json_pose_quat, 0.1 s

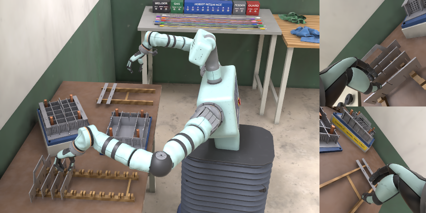R 520 -311 170, 0 0 -100, 92 40 0, 31, tips 13 17 104, 18 61 105, 3 61 105. L 609 468 105, 7 1 -100, -98 -18 -7, 14, tips 13 -26 105, 18 -53 106, 4 -53 105. Base. Camera 18 1536 1105, 17 -84 -52, -98 -20 0
{"right": {"position": [0.520, -0.311, 0.170], "rotation": [0.001, -0.550, -0.835, -0.001], "gripper": 0.031, "thumb": [0.013, 0.017, 0.104], "index": [0.018, 0.061, 0.105], "middle": [0.003, 0.061, 0.105]}, "left": {"position": [0.609, 0.468, 0.105], "rotation": [0.026, -0.768, 0.639, -0.027], "gripper": 0.014, "thumb": [0.013, -0.026, 0.105], "index": [0.018, -0.053, 0.106], "middle": [0.004, -0.053, 0.105]}, "base": [0.000, 0.000, 0.000]}

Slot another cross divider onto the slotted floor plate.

{"right": {"position": [0.519, -0.311, 0.170]}, "left": {"position": [0.610, 0.468, 0.101], "rotation": [0.033, -0.769, 0.638, -0.025], "thumb": [0.012, -0.026, 0.105], "index": [0.018, -0.052, 0.106]}}
